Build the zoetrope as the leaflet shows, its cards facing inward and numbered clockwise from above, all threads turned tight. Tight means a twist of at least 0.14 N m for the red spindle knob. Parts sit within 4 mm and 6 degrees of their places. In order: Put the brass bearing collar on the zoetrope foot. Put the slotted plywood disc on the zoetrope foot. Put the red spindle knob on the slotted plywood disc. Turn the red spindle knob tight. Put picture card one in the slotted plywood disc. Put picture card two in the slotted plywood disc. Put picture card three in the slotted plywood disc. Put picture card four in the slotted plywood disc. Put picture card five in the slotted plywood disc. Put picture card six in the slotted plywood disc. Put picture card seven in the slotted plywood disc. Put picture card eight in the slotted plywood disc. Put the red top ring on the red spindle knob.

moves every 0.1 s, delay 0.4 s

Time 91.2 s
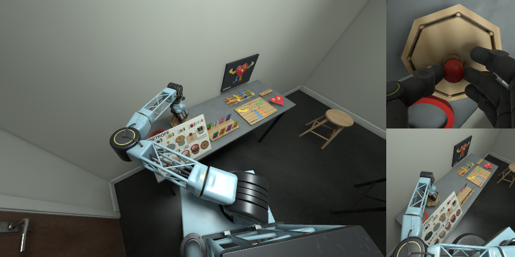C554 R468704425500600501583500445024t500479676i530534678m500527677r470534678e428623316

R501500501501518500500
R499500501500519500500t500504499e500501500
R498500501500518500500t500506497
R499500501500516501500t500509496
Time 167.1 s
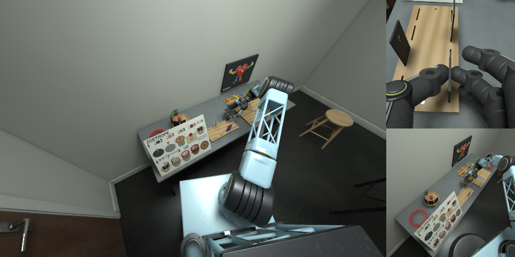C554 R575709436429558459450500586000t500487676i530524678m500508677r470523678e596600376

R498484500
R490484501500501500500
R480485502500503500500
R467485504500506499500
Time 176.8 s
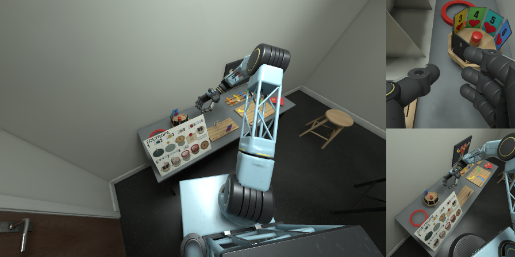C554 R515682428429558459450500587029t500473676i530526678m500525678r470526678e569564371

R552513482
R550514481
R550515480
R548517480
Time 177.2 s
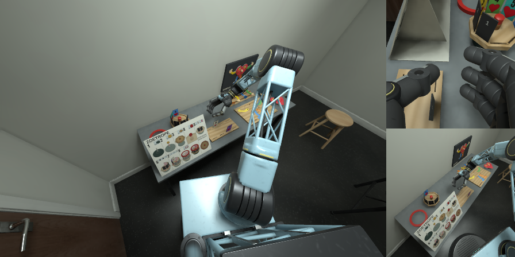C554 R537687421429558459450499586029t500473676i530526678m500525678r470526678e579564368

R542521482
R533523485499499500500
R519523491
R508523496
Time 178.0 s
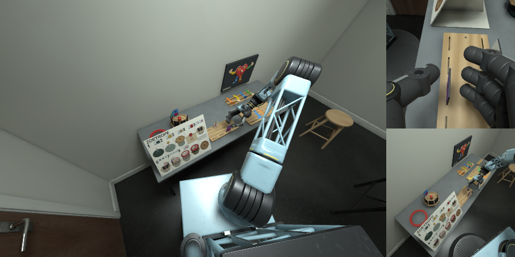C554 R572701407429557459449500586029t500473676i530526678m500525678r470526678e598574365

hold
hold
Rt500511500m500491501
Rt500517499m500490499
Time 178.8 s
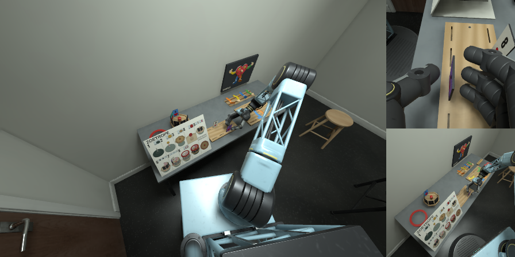C554 R573709407430557458449500586027t500474676i530526678m500524678r470526678e599579367

Rt500503499m500490497
Rt500504499m500486495
Rt500506498m500485493
Rt500508497m500484492
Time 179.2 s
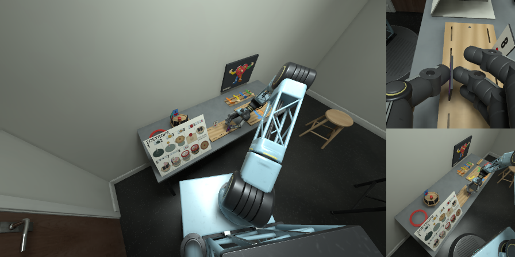C554 R573709407430557458449500586000t500488675i530526678m500511677r470526678e599579367

Rt500510496
Rt500512495
hold
R500494500
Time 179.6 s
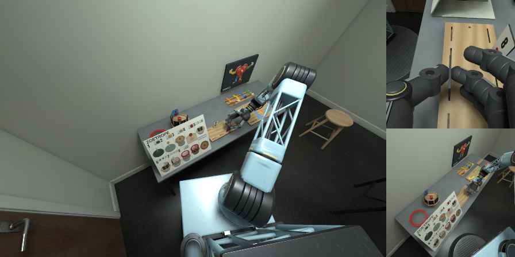C554 R573709407430557458449500586000t500487676i530526678m500509677r470526678e599579367

R500488500e495491498
R499484500
R497485499
R491483499500501500500
R481482497500503500500
R468482496500505500500
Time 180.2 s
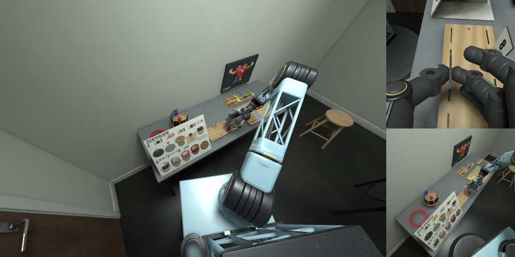C554 R573707407429557458449500586000t500488676i530526678m500509677r470526678e598577367

R458483495501507499500
R451484497501509499500
R448486497500511499500
R448488500500512499500
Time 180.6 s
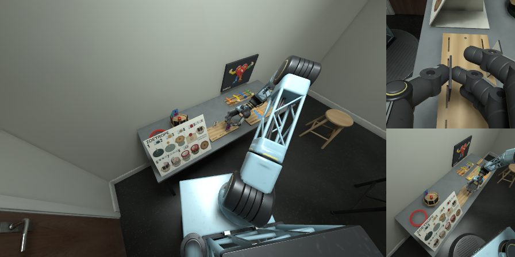C554 R569700407429558460451500587000t500488676i530526678m500509677r470526678e596570364

R448490504501512499500e479477493
R449490510501512499500
R449492516500512499500
R452493521500512499500
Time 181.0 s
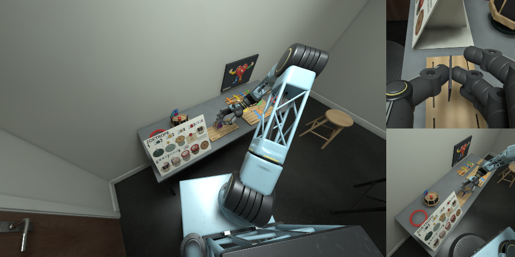C554 R550693405425559469462500592000t500488676i530526678m500509677r470526678e590559360

R454494525501512498500
R455494529501512498500
R457494532500512499500
R458494534500512499500
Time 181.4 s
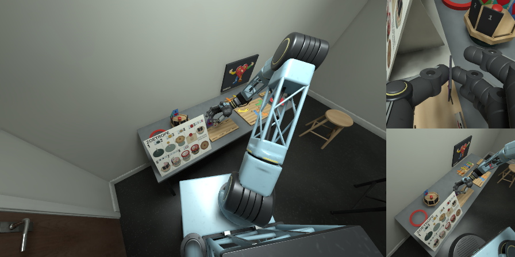C554 R531690408423560480475500597000t500488676i530526678m500509677r470526678e581551358

R458495534501512499500
R457495534501512499500
R457496533500513499500
R457499532500513498500e475502507
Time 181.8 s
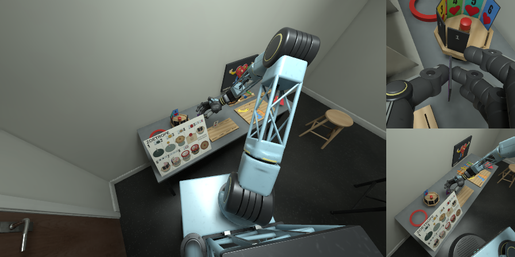C554 R512688419422562493492501600000t500488676i530526678m500509677r470526678e573549360

R457501529501512498500e475505508
R460505523501509499500e479507509
R467509515501507500500
R479512504
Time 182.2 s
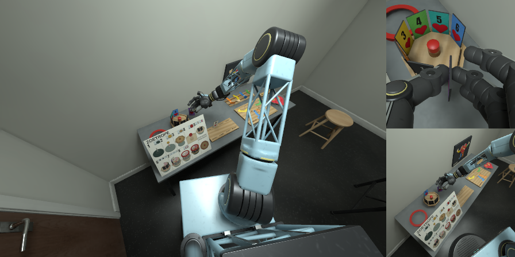C554 R492686435423564506510502599000t500488676i530526678m500509677r470526678e564550362

R489512495
R497508494500501500500
hold
R500501500
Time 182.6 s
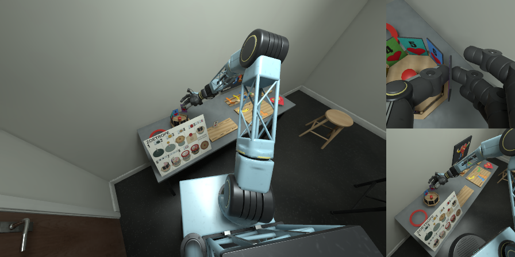C554 R476688444426565516523502597000t500488676i530526678m500509677r470526678e555552366

hold
hold
R498500499500501499500
R497501497
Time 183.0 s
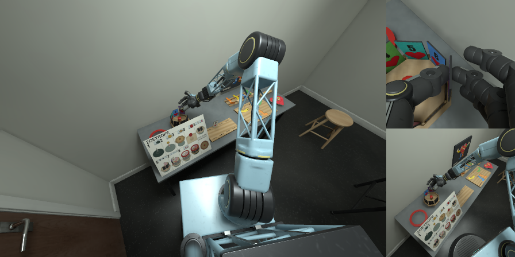C554 R473691442426565517525502597000t500488676i530526678m500509677r470526678e555554367

R497502496500501499500
R499503497
R500503499
R500503500
R500503500
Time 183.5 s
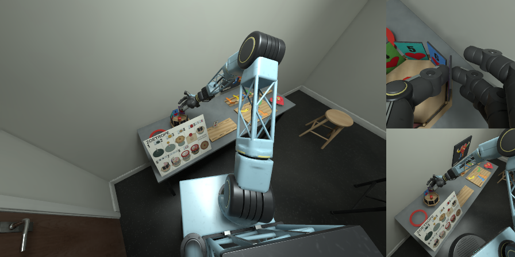C554 R472691442427566518526502597000t500488676i530526678m500509677r470526678e555554367

R499503500
R499503500
R498502501500499500500
R497501501500497500500
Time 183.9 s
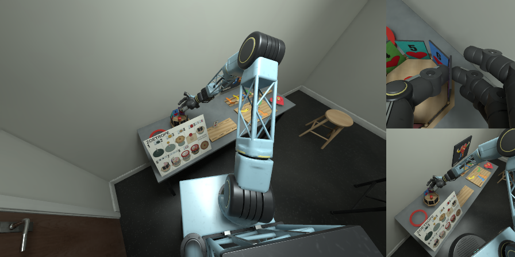C554 R472693441428566519526502596000t500488676i530526678m500509677r470526678e555554367

R495500501500494500500
R496502501501492501500
R496503501501491502500
R498506500501491503500
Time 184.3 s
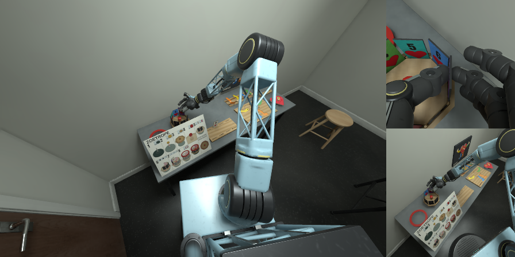C554 R471694441428566518526502597000t500488676i530526678m500509677r470526678e555556368

R498506500501490505500
R497508500501488506500
R496507501501486506500
R492504501500483504500
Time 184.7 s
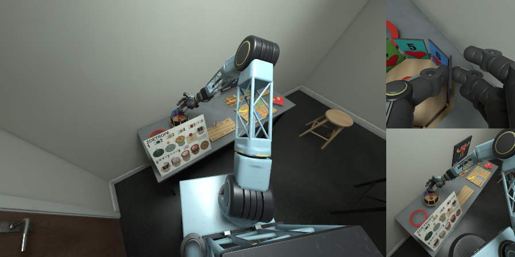C554 R470695442425565511516501599000t500488676i530526678m500509677r470526678e553558370

R490501501500482502500
R488500501500481500500
R488500500500481500500
R488500499500481500500
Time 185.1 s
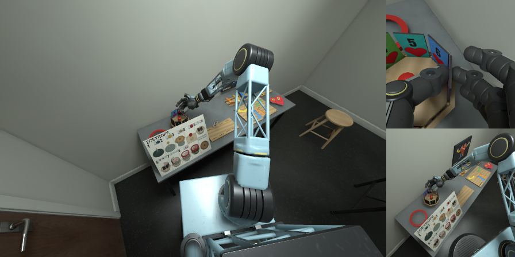C554 R468697441420560499499500600000t500488676i530526678m500509677r470526678e554567375

R489501498500482500500
R490500498500484500500
R492500498500488500500
R496500498500493500500
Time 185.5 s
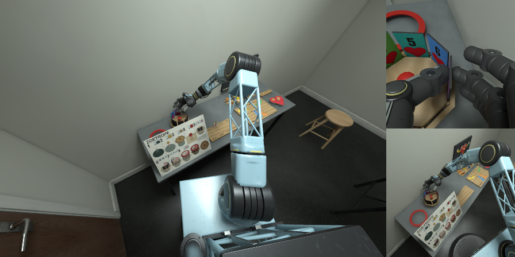C554 R465697441421558481476500597000t500488676i530526678m500509677r470526678e547575380

hold
hold
hold
Rt500501500m500498499
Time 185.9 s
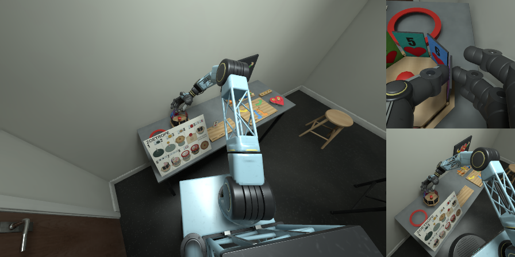C554 R461698440428559462453500588000t500488676i530526678m500509677r470526678e540583383

Rm500499500
Rt500499500m500499500
Ri500501500m500499500r500501500
Ri500502500m500500499r500502500
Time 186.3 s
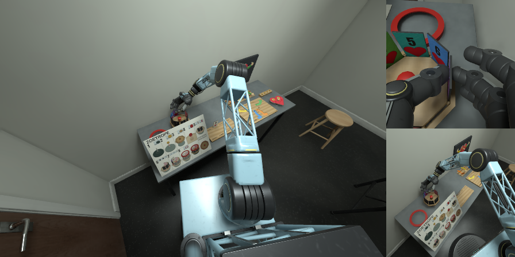C554 R460698440430559459450500586000t500488676i530526678m500509677r470526678e539584384

Rt500499499
R499500500t500497499i500504500m500503499r500504500
Rt500490500i500506500m500510500r500506500
Rt500487500i500505500m500513501
Rt500490500i500502500m500510501r500502500
R501498500i500499500
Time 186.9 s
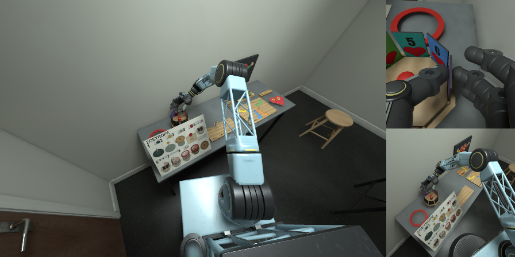C554 R460698440430559460450500586001t500487676i530527678m500511677r470527678e539584384

R500489500t500498500i500498500r500498500
R500480500i500497500r500497500
R503475502i500497500r500497500e498485494
R508477506i500497500r500497500
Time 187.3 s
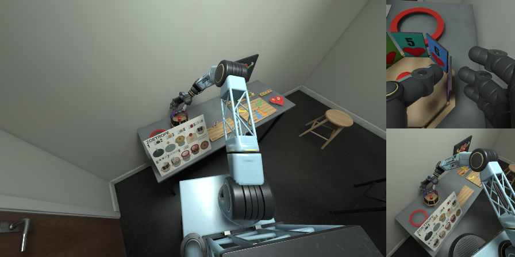C554 R460698440430559460450500586023t500476676i530532678m500522678r470532678e539584384

R518481511i500497500r500497500
R530485513i500497500r500497500
R541491508i500497500r500497500
R545496501i500497500r500497500
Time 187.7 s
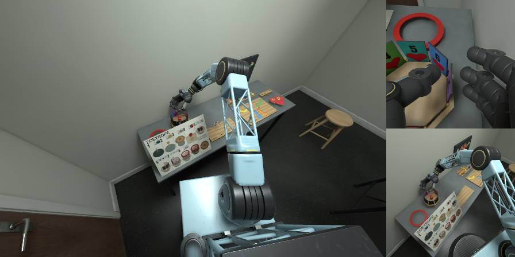C554 R460692440430559460450499587026t500474675i530530678m500523678r470530678e539580382

R548501491r500497500
R550504486i500498500
R551507482499499500500
R551508481
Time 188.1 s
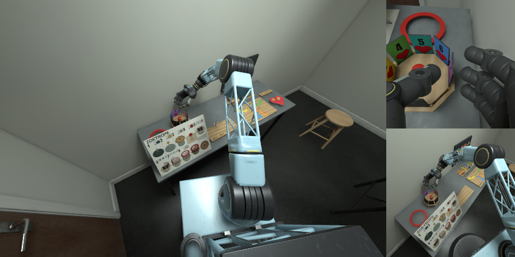C554 R469685444430559460450499587026t500474675i530527678m500524678r470527678e544577381

R550509482e523494494
R550509483e522495494
R549510482e523497494
R550511482e525499494
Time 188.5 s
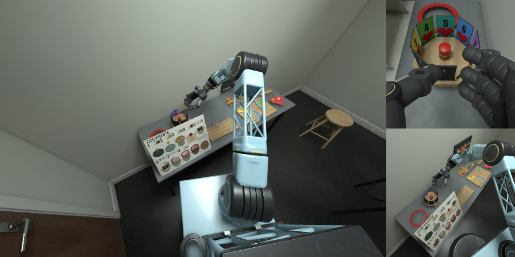C554 R492686440430558460450499587026t500474675i530524678m500524678r470524678e556573379

R550511482e524500494
R549512481e524501495
R548513480e523502495
R546514480
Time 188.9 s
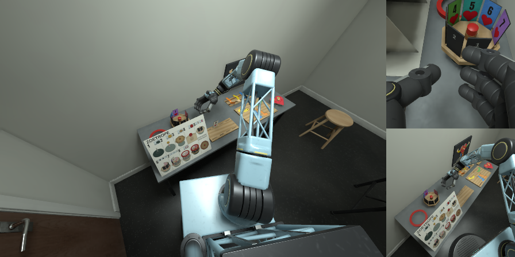C554 R512690432430558459450499586026t500474675i530523678m500524678r470524678e566571376

R539515484
R529517487
R516519493499499500500
R506519497
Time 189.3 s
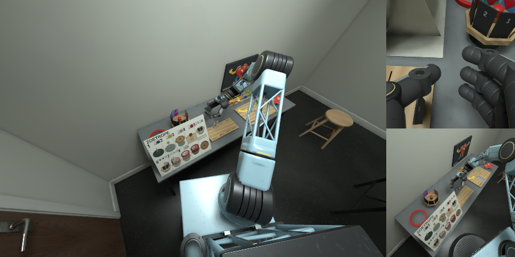C554 R533695424430558459450499586026t500474675i530523678m500524678r470524678e576571373

R501520500
R500519500
R500512500
hold
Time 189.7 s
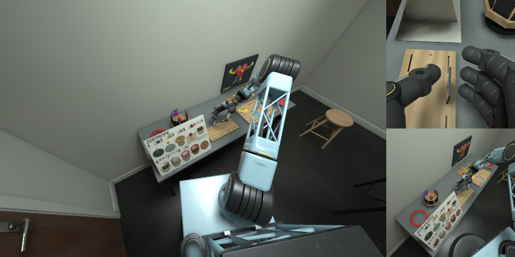C554 R545702419429558459449500586026t500474675i530523678m500524678r470524678e583574372

hold
hold
Rt500510500m500491501
Rt500515499m500489499
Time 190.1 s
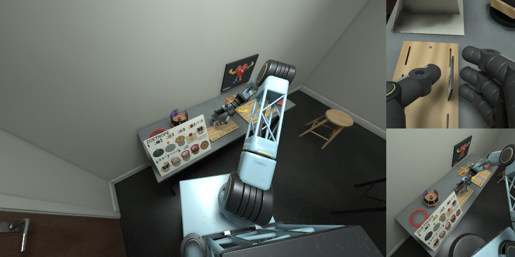C554 R546709419430557458449500586026t500474675i530523678m500524678r470524678e584580375

Rm500488498
Rm500488497
Rt500504500
Rt500503500m500492498
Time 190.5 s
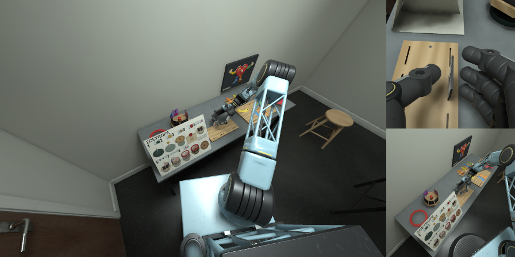C554 R546709419430558458449500586024t500475676i530523678m500522678r470524678e584580375

Rt500505500m500489496
Rt500507499m500486494
Rt500508498m500485493
Rt500510496m500484492
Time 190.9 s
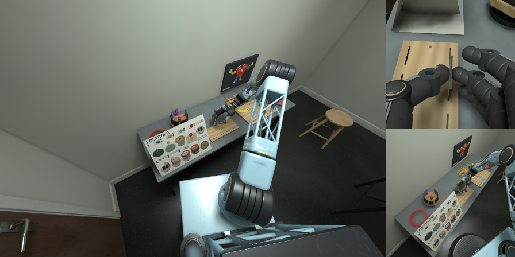C554 R546709419430558458449500586000t500487675i530523678m500510677r470524678e584580375

Rt500510495
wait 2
R500494500
R500488500
R500484500
R498485500500501500500
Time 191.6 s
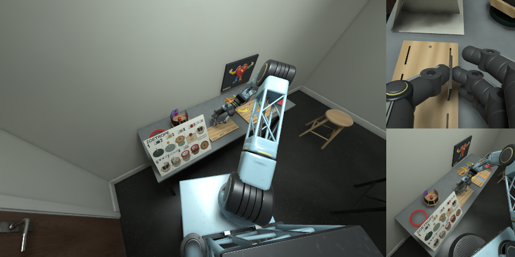C554 R546709419430558458449500586000t500489676i530523678m500509677r470524678e584580375

R491485504500502500500
R483483508500504500500
R471484513501508499500
R462485518501512499500e484482496
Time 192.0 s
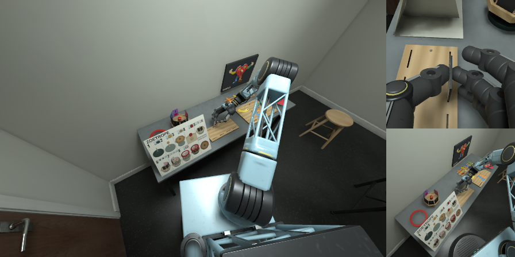C554 R546705419430558458449500586000t500489676i530523678m500509677r470524678e584577373

R456485520501515499500
R454487521500516498500
R453488521501516498500
R452488522501516498500
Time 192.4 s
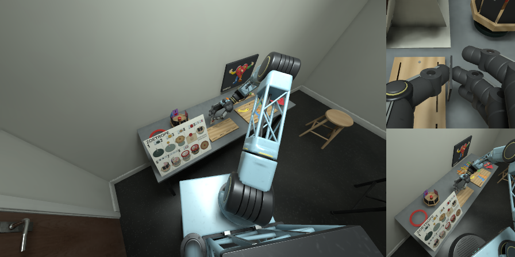C554 R537698423427559465457500590000t500489676i530523678m500509677r470524678e581571371

R452489521501516498500
R452489521500516498500
R452490521500516498500
R450491520500517498500e475486496
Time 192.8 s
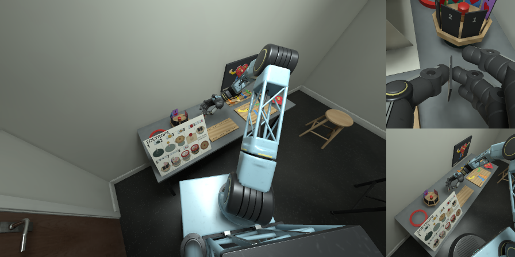C554 R520693431423561479474501597000t500489676i530523678m500509677r470524678e573564370

R450492518501517498500e474486495
R450495514501517498500
R454499507500514498500
R461504499500511499500
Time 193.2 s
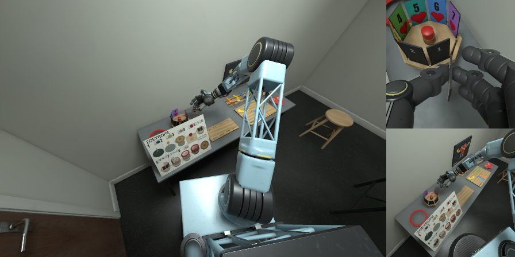C554 R498689441423563498499502600000t500489676i530523678m500509677r470524678e565558368

R474510492500507499500
R486513488
R494509491
hold
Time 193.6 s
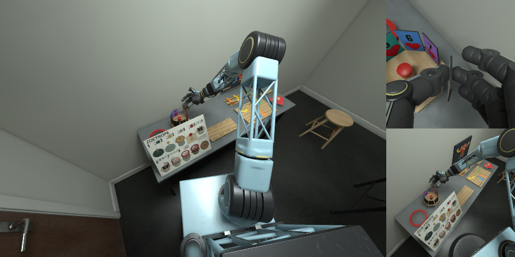C554 R478687446426566513520502598000t500489676i530523678m500509677r470524678e555553367

hold
hold
R498500498501501500500
R496501496502501499500
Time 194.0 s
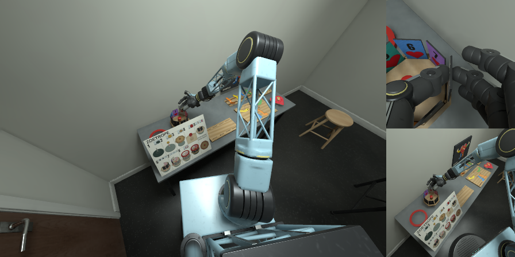C554 R473691443427566517524502597000t500489676i530523678m500509677r470524678e554554367

R497502495
R499502497
R500503499
R500503500
R500504500
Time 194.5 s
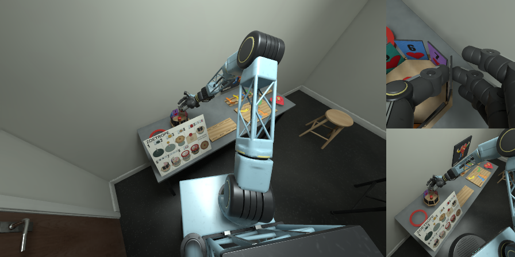C554 R471691442427566519525500597000t500489676i530523678m500509677r470524678e554554367

R500503500
R499503500
R498502501
R497501501501497500500
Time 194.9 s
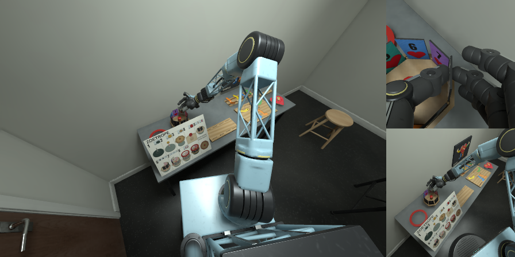C554 R471693441428566519525500597000t500489676i530523678m500509677r470524678e555554367

R496500501501494500500
R496501501500492501500
R496503501500492502500
R498506500501493504500
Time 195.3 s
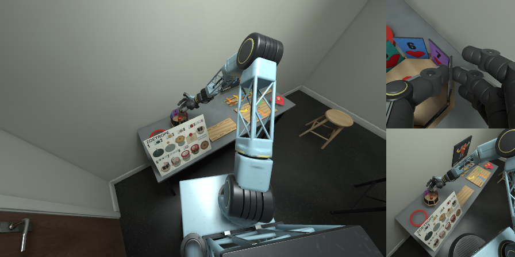C554 R471694441428566518525500597000t500489676i530523678m500509677r470524678e555555368

R501507499502494505500
R503507499502496506500
R503507499501498506500
hold
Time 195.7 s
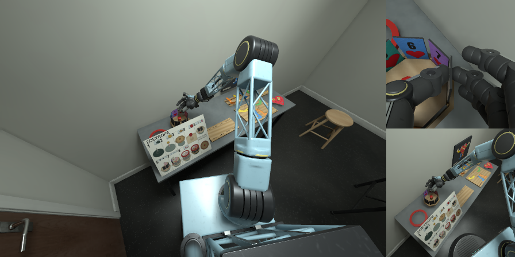C554 R469694442425565512515499599000t500489676i530523678m500509677r470524678e553558370

hold
R500499499
hold
R501500500
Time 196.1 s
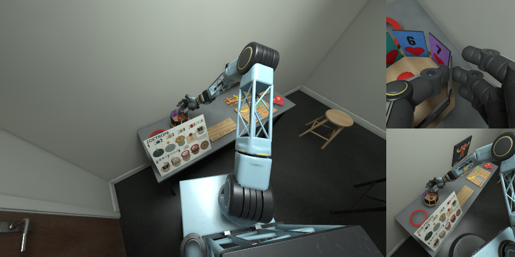C554 R470697441420559509509498600000t500489676i530523678m500509677r470524678e558564373

R500499500
R500495500
R500490500
R500488501
